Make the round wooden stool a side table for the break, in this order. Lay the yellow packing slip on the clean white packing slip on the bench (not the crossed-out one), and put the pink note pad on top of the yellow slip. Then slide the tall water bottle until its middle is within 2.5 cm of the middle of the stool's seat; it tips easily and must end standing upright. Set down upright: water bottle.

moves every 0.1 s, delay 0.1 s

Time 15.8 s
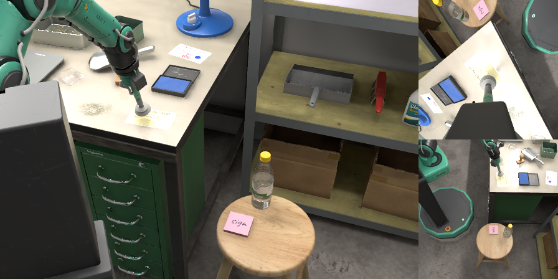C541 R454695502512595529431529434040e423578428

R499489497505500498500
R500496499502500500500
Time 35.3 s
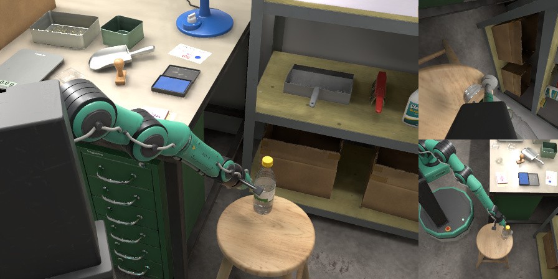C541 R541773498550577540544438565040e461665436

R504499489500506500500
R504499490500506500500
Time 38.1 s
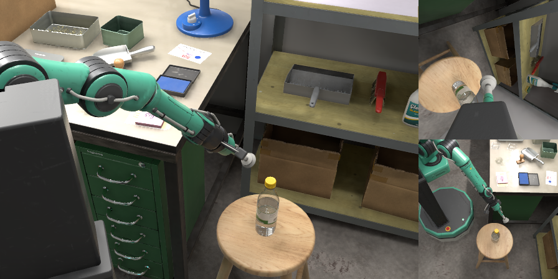C541 R527730489551576539545437564040e447624426

hold
hold
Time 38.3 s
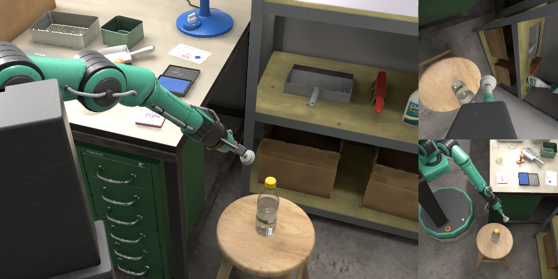C541 R527728489551576540544437564040e447622426

hold
hold
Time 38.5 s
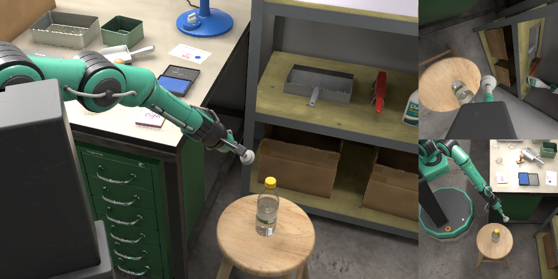C541 R527728489551576540544437564040e447622426

hold
hold
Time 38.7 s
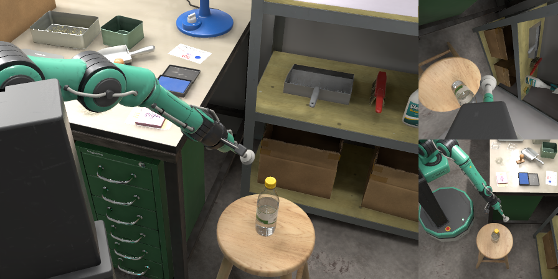C541 R527728489551576540544437564040e447622426

hold
hold
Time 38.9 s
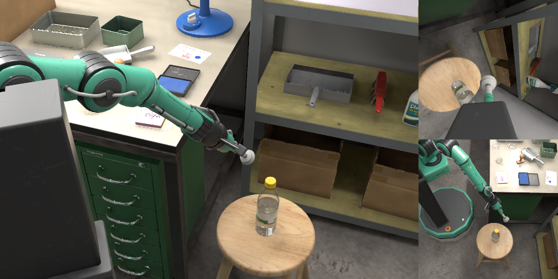C541 R527728489551576540544437564040e447622426

hold
hold
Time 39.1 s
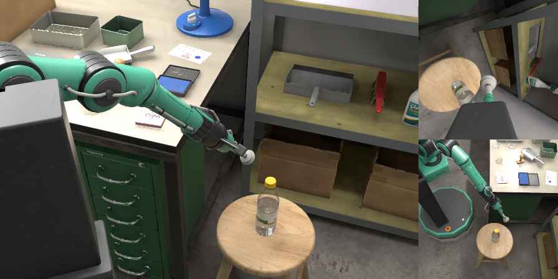C541 R527728489551576540544437564040e447622426

done
